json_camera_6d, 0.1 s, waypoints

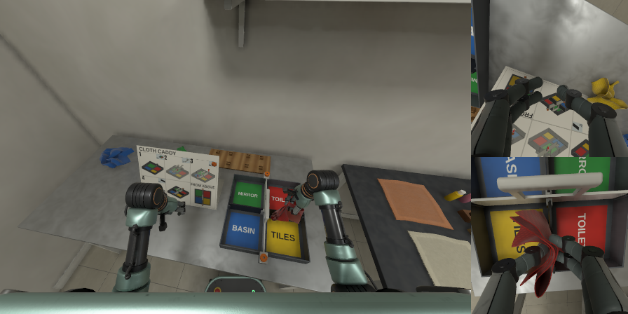R 236 215 689, -18 59 78, 17 -77 62, 0, tips 0 -9 145, 12 7 146, -12 9 145. L -247 220 636, 0 49 87, -98 15 -8, 20, tips 0 19 146, 12 -18 146, -12 -18 146. Base. Head 0 49. Camera 1610, 0 -66 -75
{"right": {"position": [0.236, 0.215, 0.689], "rotation": [-0.968, -0.247, -0.040, 0.169, -0.766, 0.620], "gripper": 0.000, "thumb": [0.000, -0.009, 0.145], "index": [0.012, 0.007, 0.146], "middle": [-0.012, 0.009, 0.145]}, "left": {"position": [-0.247, 0.220, 0.636], "rotation": [0.173, 0.858, -0.483, -0.985, 0.152, -0.083], "gripper": 0.020, "thumb": [0.000, 0.019, 0.146], "index": [0.012, -0.018, 0.146], "middle": [-0.012, -0.018, 0.146]}, "base": [0.000, 0.000, 0.000], "head": [0.000, 0.849]}

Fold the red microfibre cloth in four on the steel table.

{"right": {"position": [0.243, 0.195, 0.724], "rotation": [-0.965, -0.262, -0.028, 0.169, -0.699, 0.695], "gripper": 0.000, "thumb": [0.000, -0.005, 0.142], "index": [0.012, 0.002, 0.144], "middle": [-0.012, 0.007, 0.145]}, "left": {"position": [-0.247, 0.220, 0.636], "rotation": [0.183, 0.857, -0.481, -0.983, 0.166, -0.080], "gripper": 0.020, "thumb": [0.000, 0.019, 0.145], "index": [0.012, -0.018, 0.146], "middle": [-0.012, -0.018, 0.146]}, "base": [-0.001, 0.000, 0.000], "head": [-0.011, 0.855]}
